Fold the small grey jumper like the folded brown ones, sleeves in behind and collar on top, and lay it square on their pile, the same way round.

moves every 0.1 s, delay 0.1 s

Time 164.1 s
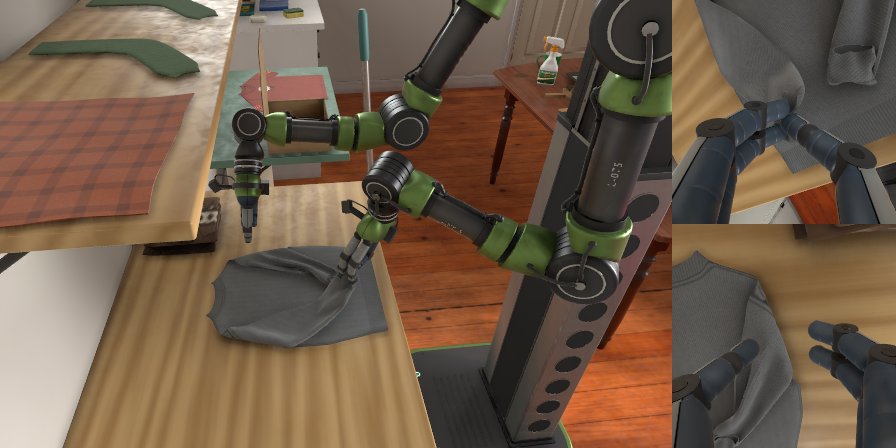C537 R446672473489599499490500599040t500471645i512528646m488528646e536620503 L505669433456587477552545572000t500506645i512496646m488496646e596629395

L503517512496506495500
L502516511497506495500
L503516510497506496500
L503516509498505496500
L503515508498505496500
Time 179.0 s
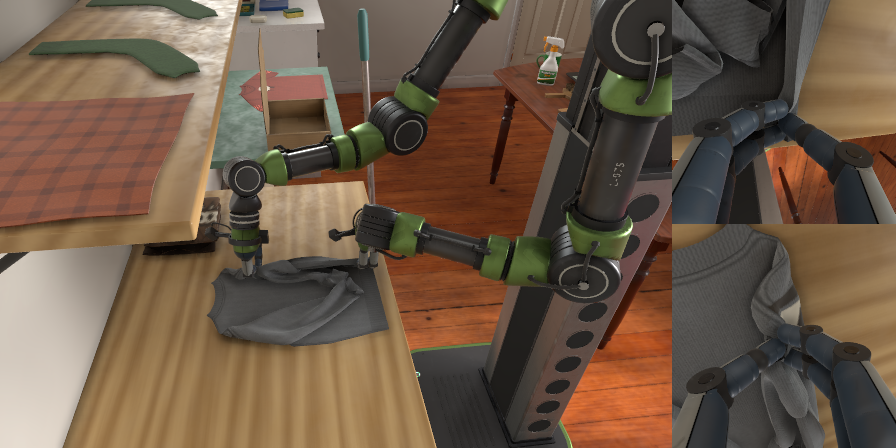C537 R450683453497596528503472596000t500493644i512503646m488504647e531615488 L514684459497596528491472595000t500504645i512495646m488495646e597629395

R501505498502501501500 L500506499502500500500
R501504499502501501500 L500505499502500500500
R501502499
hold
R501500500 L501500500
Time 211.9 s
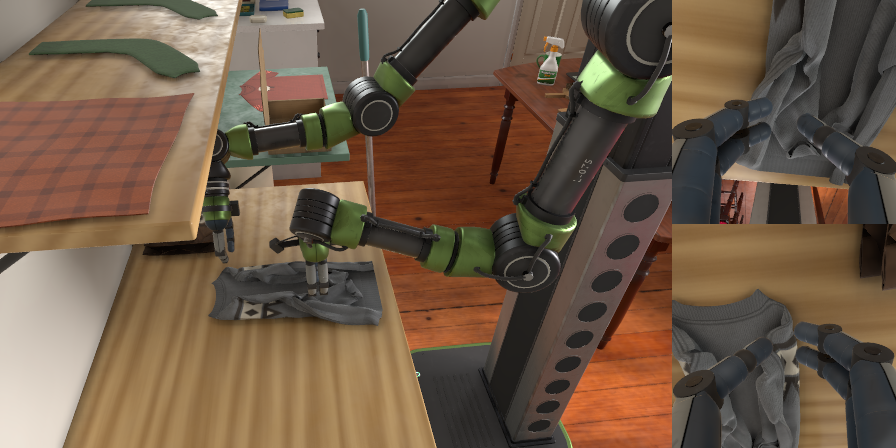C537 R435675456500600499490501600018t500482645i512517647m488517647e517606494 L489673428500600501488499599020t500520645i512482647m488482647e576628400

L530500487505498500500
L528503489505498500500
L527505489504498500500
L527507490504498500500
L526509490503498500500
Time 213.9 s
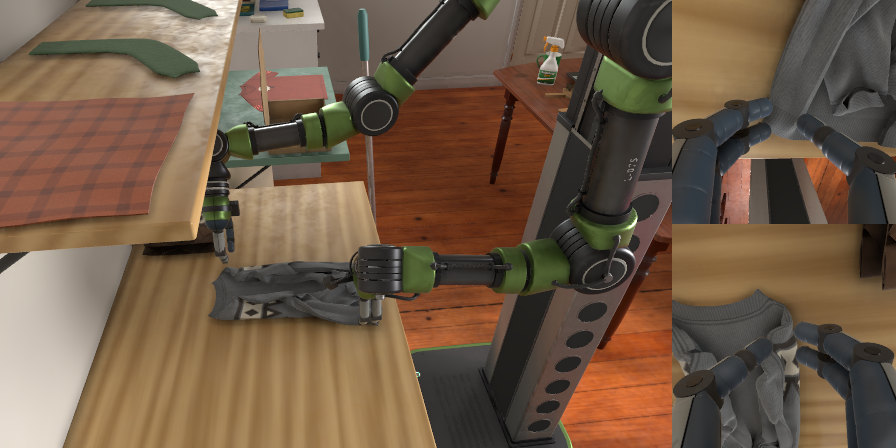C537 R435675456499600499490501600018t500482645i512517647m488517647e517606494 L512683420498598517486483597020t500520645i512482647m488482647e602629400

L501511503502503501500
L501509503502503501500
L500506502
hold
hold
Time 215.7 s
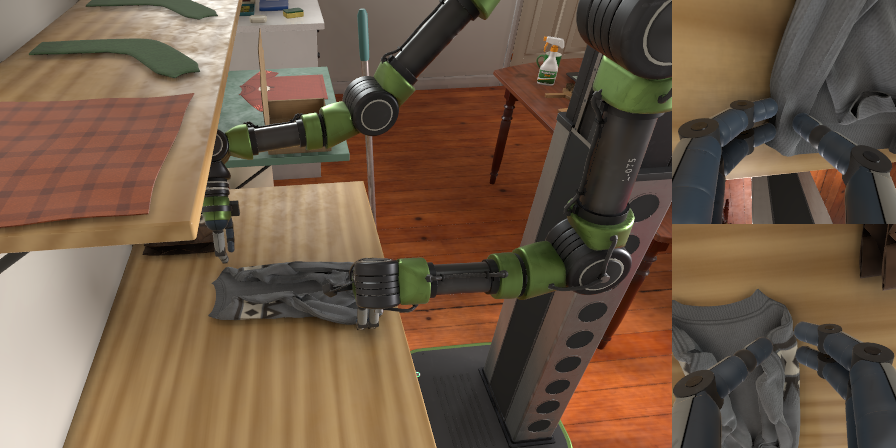C537 R435675456499600499490501600018t500482645i512517647m488517647e517606494 L512688421498598520490479597011t500515645i512487646m488487646e600629400

L501501502t500495500i500504500
L501501502t500495500i500504501m500504501
L501502502t500495500i500504501m500503501
L501502502t500495500i500504501m500504501
Lt500494500i500505500m500505500
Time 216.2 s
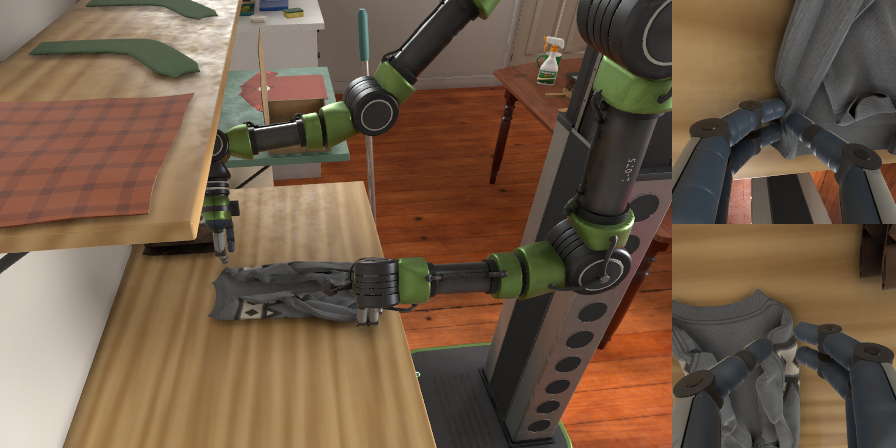C537 R435675456499600499490501600018t500482645i512517647m488517647e517606494 L511688422498598520490479597000t500510646i512493647m488493646e600629400

Lt500498499i500506500m500505500
Li500501499m500506499
L501502501t500485493i500510495m500510496
Lt500473485i500518490m500517490
Lt500465478i500525486m500523486
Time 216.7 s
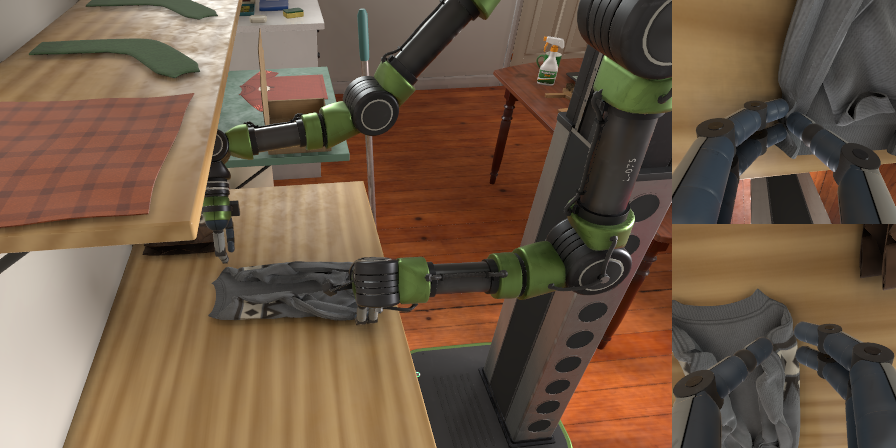C537 R435675456499600499490501600018t500482645i512517647m488517647e517606494 L511688422498598521490479597000t500510647i512495647m488497647e600629399

hold
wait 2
L502497501
L503493502499500499500
L503489503498500499500
L503487504497500500500
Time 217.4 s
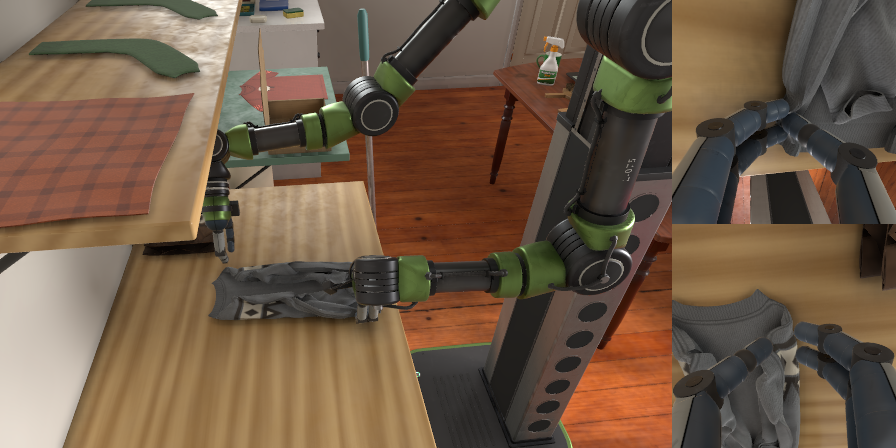C537 R435675456500600499490501600018t500482645i512517647m488517647e517606494 L512687422498598520490480597000t500507645i512495647m488497646e601629399

L502488505496500500500t500469480
L503489506495500500500
L502490507494500499500
L503491509493500499500
L503493511491500499500
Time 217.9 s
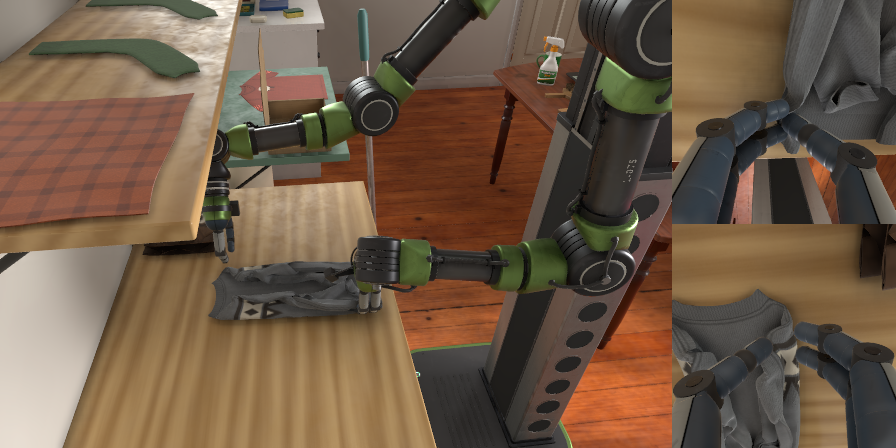C537 R435675456500600499490501600018t500482645i512517647m488517647e517606494 L513683424499599513490487599000t500507645i512495647m488497646e602629399

L504494513490500499500
L503496514488500499500
L503497513488500499500
L503500512487500499500
L503503511487500499500
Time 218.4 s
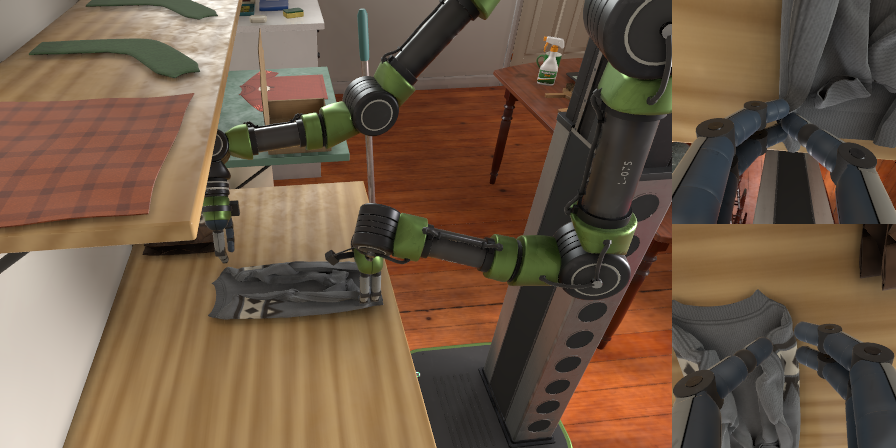C537 R435675456499600499490501600018t500482645i512517647m488517647e517606494 L514681429501600497490503599000t500507645i512495647m488497646e600629397

L502507510487500499500
L502510510487500499500
L501512509488500499500
L502512508488500499500
L501508505
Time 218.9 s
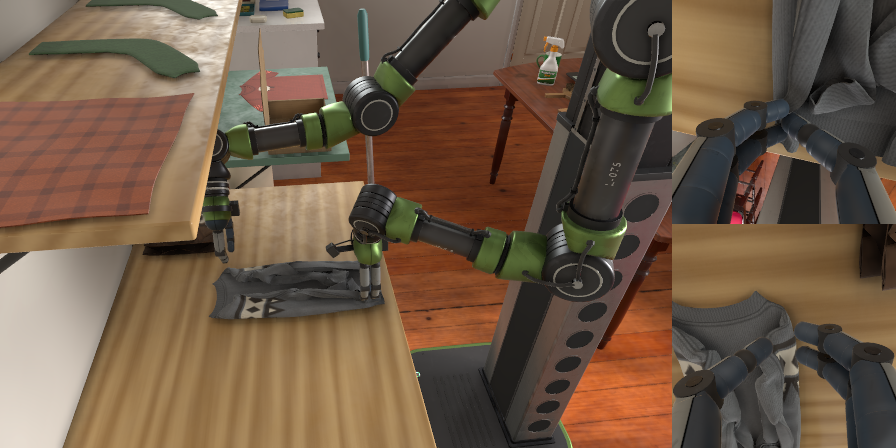C537 R435675456499600499490501600018t500482645i512517647m488517647e517606494 L514685433503597478490522597000t500506645i512495647m488497646e596629396

hold
L501501501499500500500
hold
hold
L501498498501500500500
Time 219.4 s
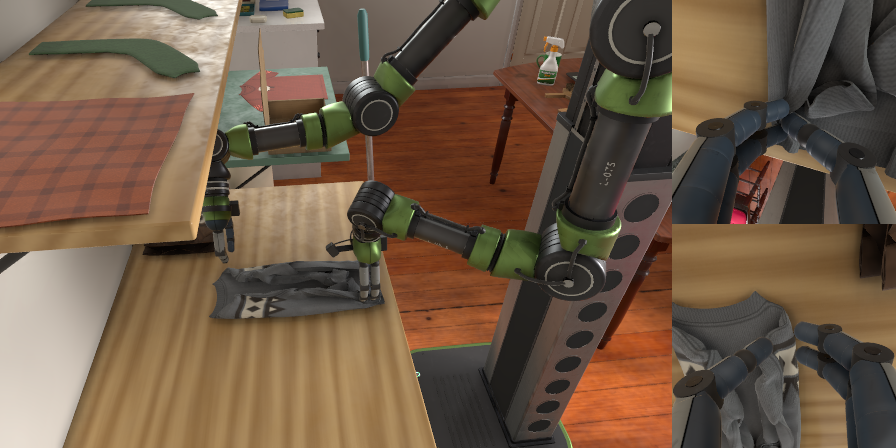C537 R435675456499600499490501600018t500482645i512517647m488517647e517606494 L514686434503596473490528596000t500506645i512495647m488497646e593629397

L501497496502501500500
L501496494503501500500
L501497493
L501499493
L501501493
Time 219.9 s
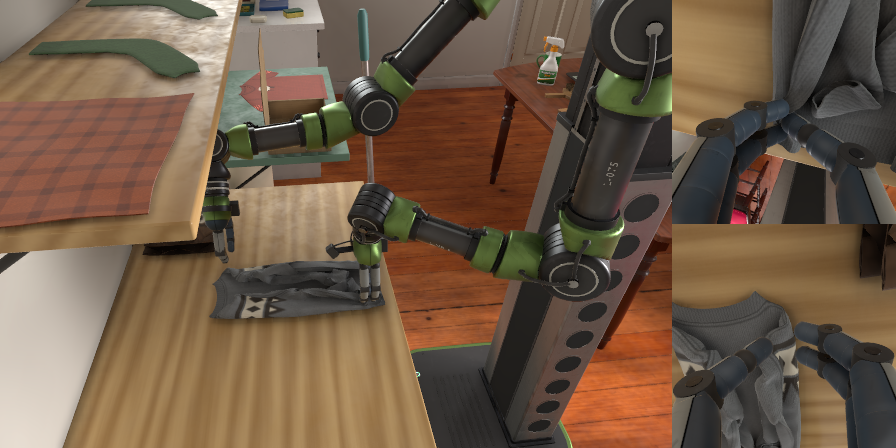C537 R435675456500600499490501600018t500482645i512517647m488517647e517606494 L514685432503597475491525596000t500506645i512495647m488497646e594629397

L500503494
L500504494
L500503496500500501500
L501502498
hold
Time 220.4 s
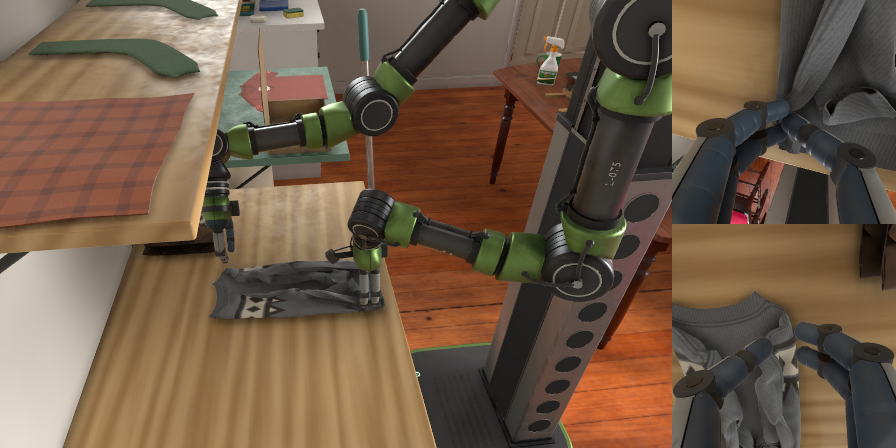C537 R435675456500600499490501600018t500482645i512517647m488517647e517606494 L514687430503597476491525596000t500506645i512495647m488497646e595629396

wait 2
L501499501t500473482i500522488m500520488
L501499502t500487491i500509494m500507494
L501499503t500504498i500494499m500493499
L501499503t500510500i500489500m500488500
Lt500512502i500488501m500487502
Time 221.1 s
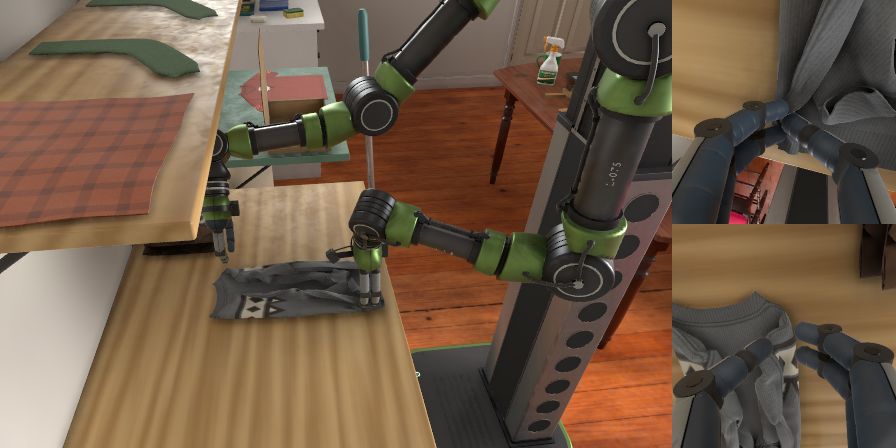C537 R435675456500600499490501600018t500482645i512517647m488517647e517606494 L514687430502597475490525596000t500507644i512494646m488495645e596629396

L500499502t500510502i500490501
L500499502501499500500t500504501i500496501m500496501
L500498503
L501496502t500499500i500501500m500501500
L501494502
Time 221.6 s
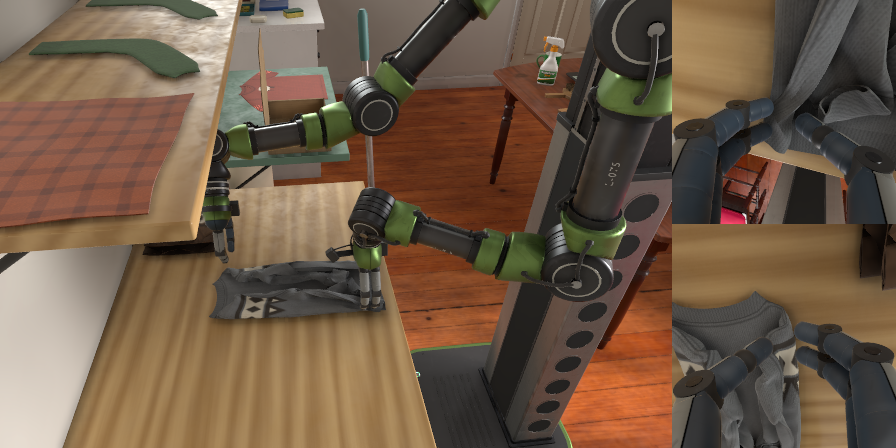C537 R435675456499600499490501600018t500482645i512517647m488517647e517606494 L514686431503597476490524597018t500518646i512483647m488483647e595629396

L501490502502501501500
L501487502503501502500
L501483501504500502500
L501482501504500502500
L500483500504500502500
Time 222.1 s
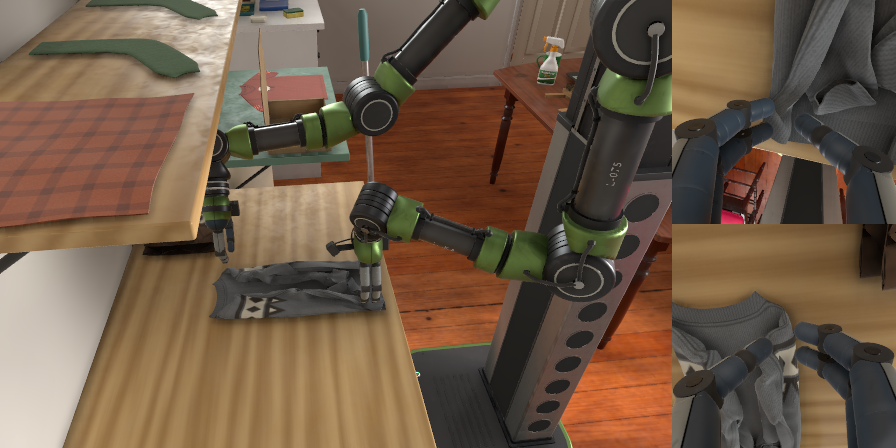C537 R435675456500600499490501600018t500482645i512517647m488517647e517606494 L514682432501598479490521597017t500517646i512484647m488484647e596629396

L498484499504500503500
L489486498504500503500
L479486496504500503500
L466487494505501502500
L456488492506501502500
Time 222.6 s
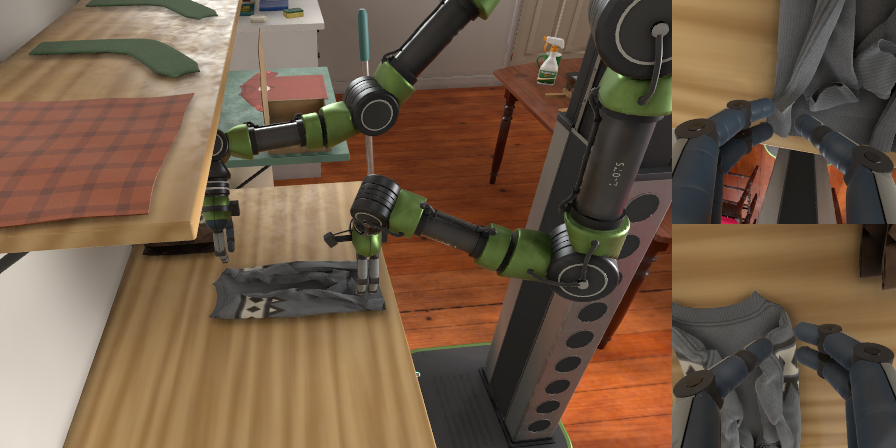C537 R435675456499600499490501600018t500482645i512517647m488517647e517606494 L511676431497599485489515598017t500517646i512484647m488484647e596629397

L449490492506500502500
L447491492505500502500
L449493493504500502500
L452495494503500501500
L455498494503500501500
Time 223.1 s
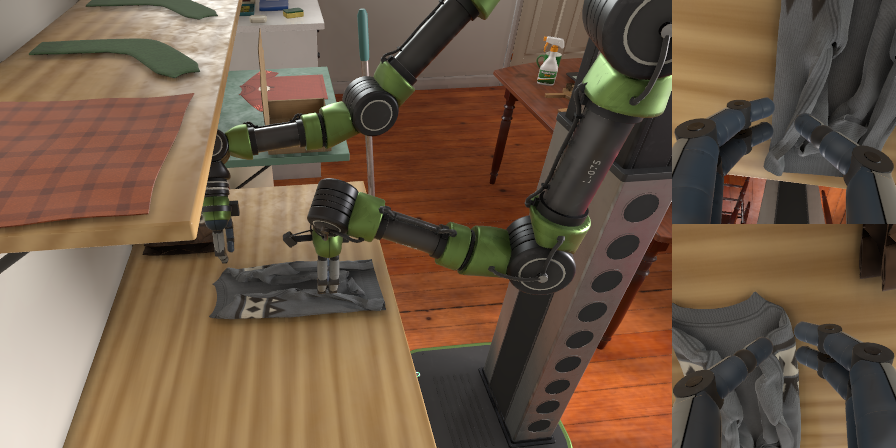C537 R435675456499600499490501600018t500482645i512517647m488517647e517606494 L490672428495600493490506599017t500517646i512484647m488484647e579629400

L457499495
L458500495502500500500
L458500496502500500500
L459500496502500500500
L459501496502500499500
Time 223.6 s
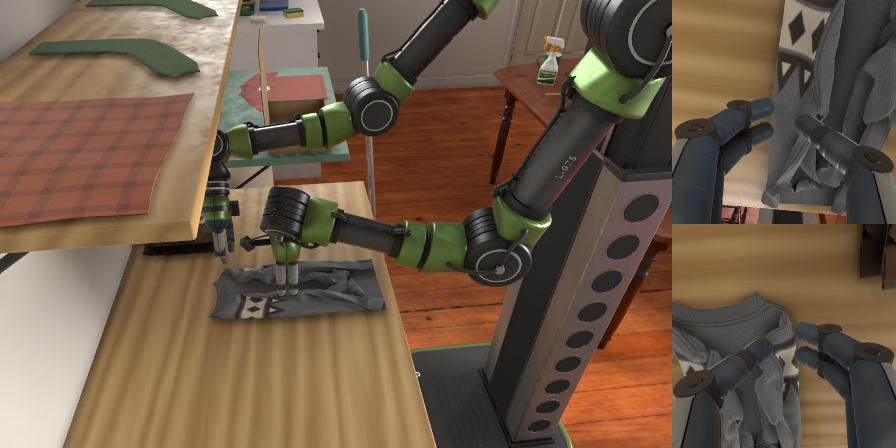C537 R435675456499600499490501600018t500482645i512517647m488517647e517606494 L471672426495600497490503599017t500517646i512484647m488484647e561625402

L460501496
L460502496502500499500
L460503497501500499500
L461504496501500498500
L461505496501500498500
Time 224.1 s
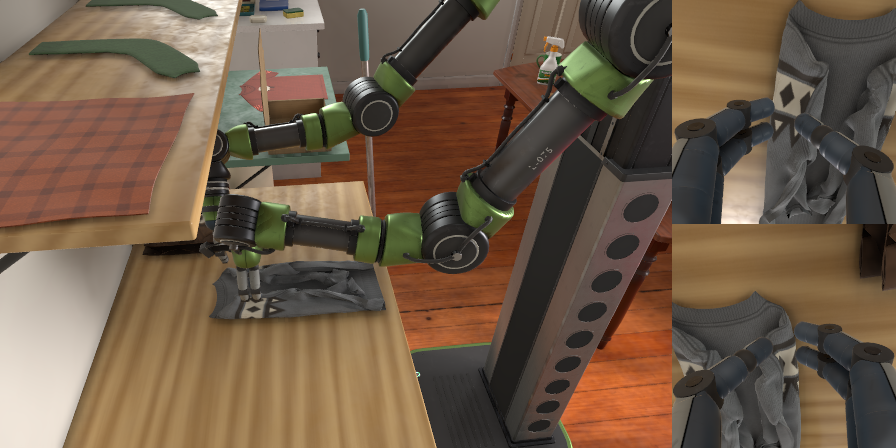C537 R435675456499600499490501600018t500482645i512517647m488517647e517606494 L453673425497600499490500599017t500517646i512484647m488484647e543617402

L464506497501500498500
L475504498
L488501500500500499500
L498499500
hold
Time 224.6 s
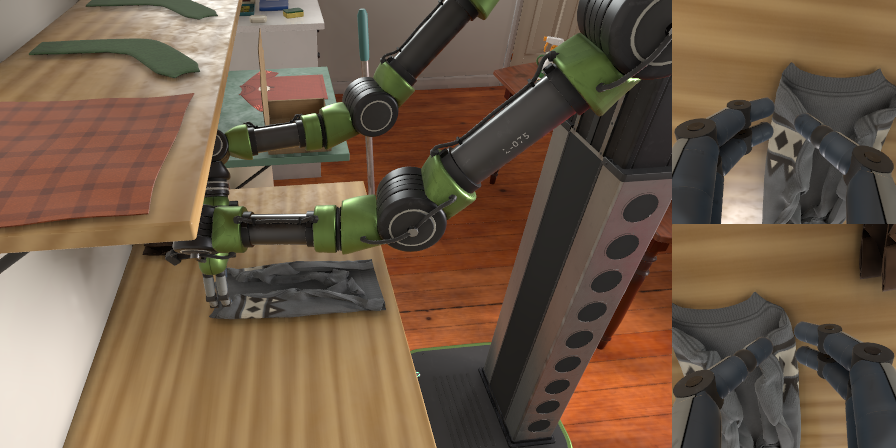C537 R435675456500600499490501600018t500482645i512517647m488517647e517606494 L439675423501600500490500599017t500517646i512484647m488484647e527606402

hold
R502502501498500499500t500499500i500501500m500501500 L501503499503500501500t500502500i500498500m500498500
R502506501495499499500 L501506498506501502500
R502509502492499499500 L501509497509501502500
R503510502491498499500 L502510498509501502500
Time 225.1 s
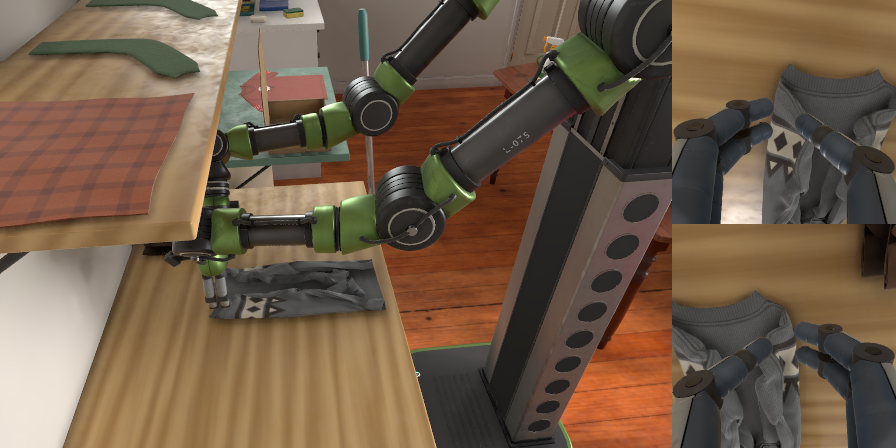C537 R435676456500600497490503599019t500481646i512517647m488517647e517606494 L439676423500600503490497599019t500519646i512483647m488483647e527606401

R503510502491498499500 L502510498509501501500
R504510502492498499500 L502511499508502501500
R503511501493498500500 L502511499507502501500
R503511501494498500500 L502511499506502501500
R502510500495497500500 L501510500505502501500
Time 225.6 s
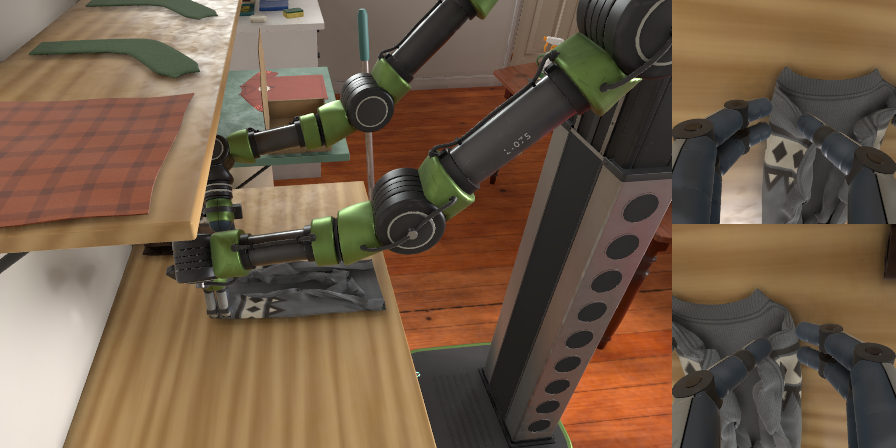C537 R436681457502599485487515598020t500481646i512518647m488518647e515605497 L439681423499599515492485599020t500519646i512482647m488482647e525604398

R502509500496497500500 L501509500504502501500
R502509499496497500500 L502509501503502501500
R502509499 L502508501503502501500
R502507498498498501500 L502507502
R503506499499498501500 L502506502501501501500
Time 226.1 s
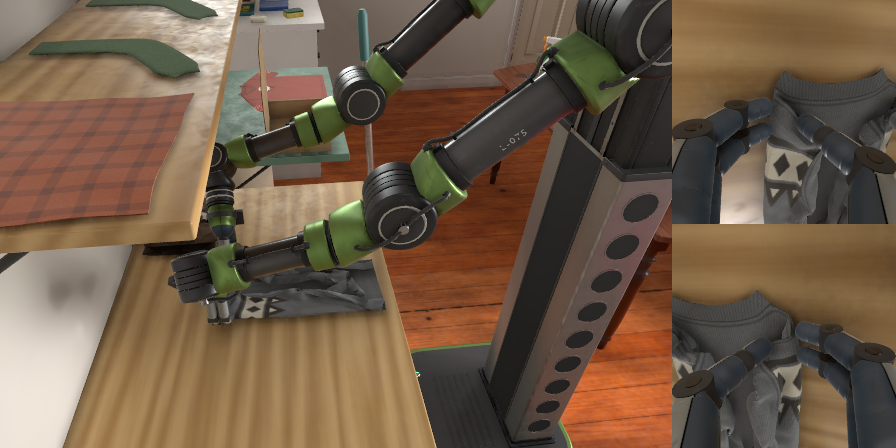C537 R436686456503598479483521596020t500481646i512518647m488518647e511601498 L439686423498598521496479598020t500519646i512482647m488482647e521601397

hold
hold
hold
hold
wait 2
R503498499 L503497500
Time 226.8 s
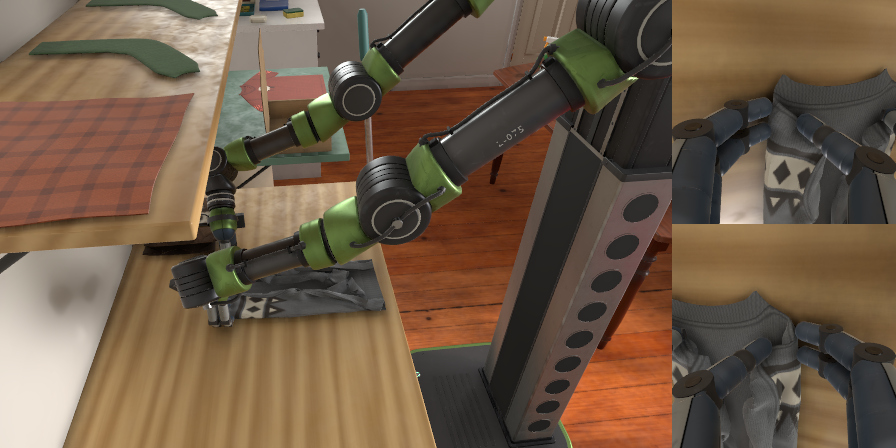C537 R436688456502598478482522596020t500481646i512518647m488518647e509599497 L439688424497597522497478597020t500519646i512482647m488482647e519598397

hold
hold
L503498500
R503498501
hold
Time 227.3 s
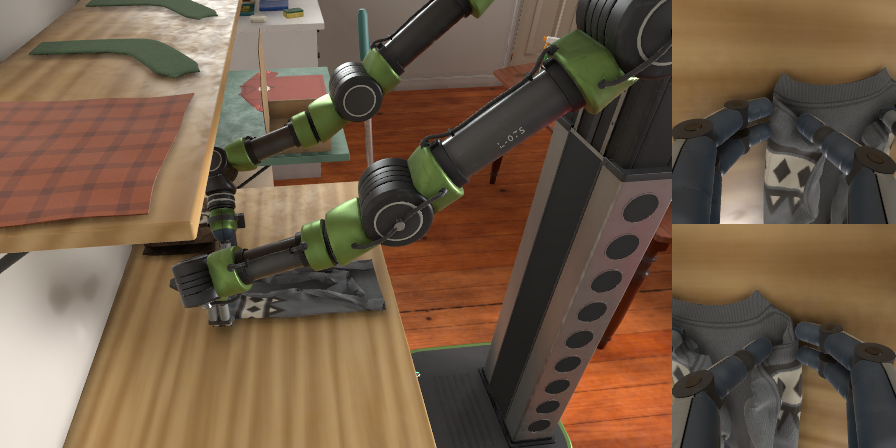C537 R436687455502598478482522596020t500481646i512518647m488518647e509599497 L439687424497597522497478597020t500519646i512482647m488482647e520599397

Rt500504500i500495500m500495500 Lt500495500i500505500m500505500
Rt500505500m500494500 L502500500m500506500
R502499501t500505500i500495500 L502502500t500495500i500505500
R502500501t500505500i500494500m500494500 L502504499t500494500i500506500m500506500
R502501501t500505500i500494500m500494500 L503505499t500495500i500505500m500506500
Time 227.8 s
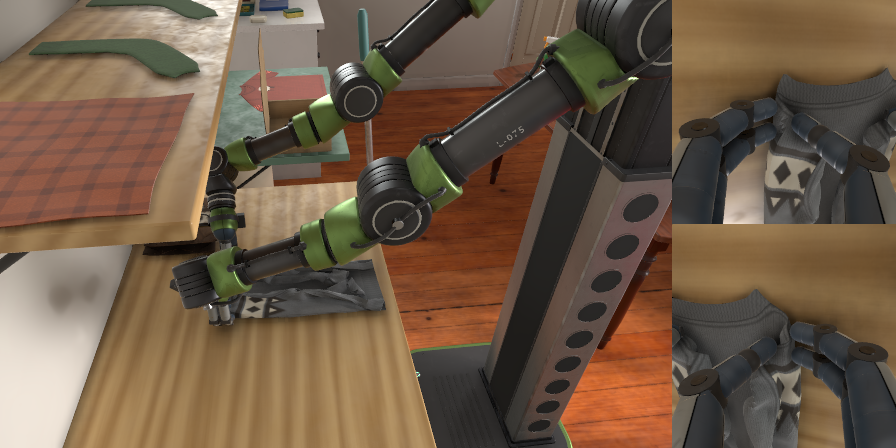C537 R437687456502598478482522596010t500486646i512513647m488513647e510599497 L439688424497597522497478597011t500515646i512486647m488487647e520599397

R502502500t500505500i500494500m500494500 L503505499t500494500i500505500m500505500
R502503500t500505500i500494500m500494500 L504505500t500494500i500505500m500505500
R501503500t500505500i500494500m500493500 Lt500494499i500504500m500504500
Rt500506499i500494499m500493499 L504502501t500498499i500504501m500504501
Rt500502499m500496499 L504501501i500504501m500504501
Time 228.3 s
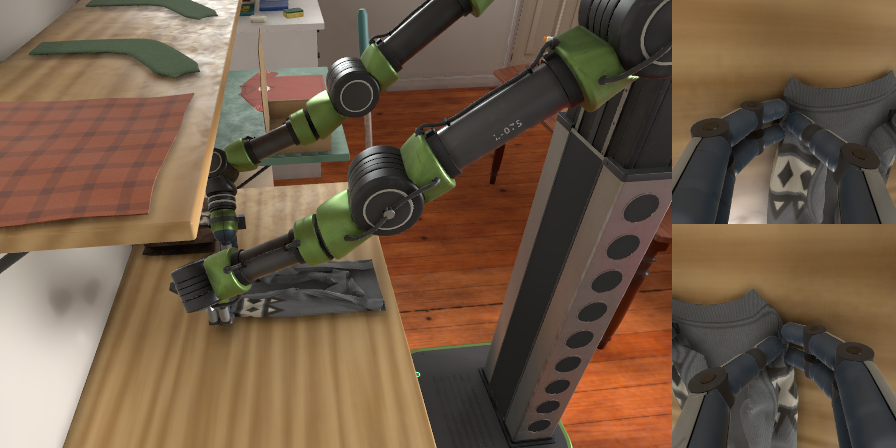C537 R437688456502598478482522596000t500490647i512506648m488506647e507596497 L439689423497597522497478597000t500510647i512493646m488495646e516594396

Rt500515493i500489495m500489495 Li500505500m500505500
R502501500t500526486i500481490m500481490 Lt500496499i500501500m500501500
R503500500t500533479i500475485m500475485 Lt500485493i500509495m500509495
R503499501 Lt500474485i500517490m500517490
R503500501 Lt500467479i500523486m500523486
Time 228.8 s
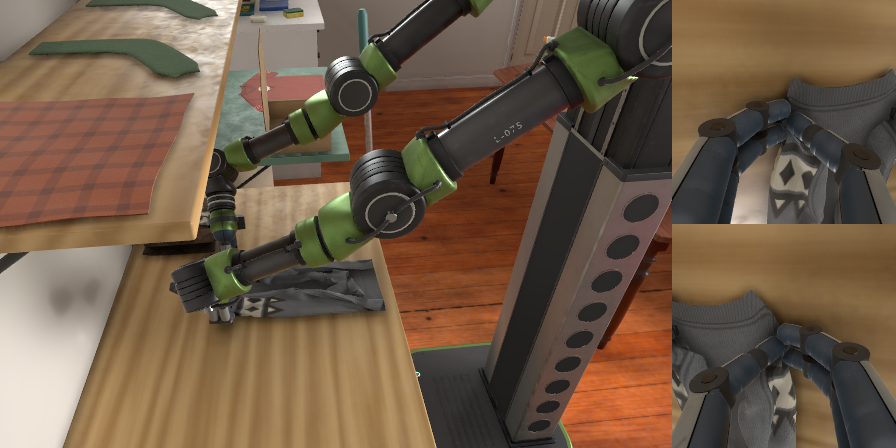C537 R436689456503598478482522596000t500492646i512503646m488505647e507596497 L439689423497597522497478597000t500510646i512497646m488497646e517595396

hold
Lt500469480i500522487
hold
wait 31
R502495500500500503500 L502496500500500503500
R503490500499500506500 L504491500500500506500
